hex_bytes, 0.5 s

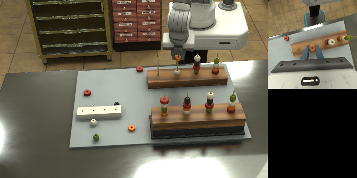R 133 895 1217, 5 93 37, 99 0 -13, 22. Camera 1930, -3 65 76, 100 4 0

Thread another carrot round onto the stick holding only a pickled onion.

71C7EEA2B800800800E30
